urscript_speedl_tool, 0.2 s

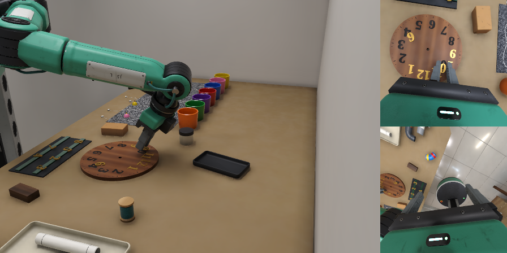R -565 135 654, 0 100 0, -96 0 -28, 110. L -128 408 846, -45 87 21, 40 -1 92, 15. Camera 444, 0 39 92, 100 1 0

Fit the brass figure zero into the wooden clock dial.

speedl(in_tool([0.000, 0.000, 0.000, 0.00, 0.00, 0.00]), a=5) # right
rq_move(0) # right
speedl(in_tool([0.017, -0.001, 0.039, 0.00, 0.00, 0.00]), a=5) # left
rq_move(227) # left
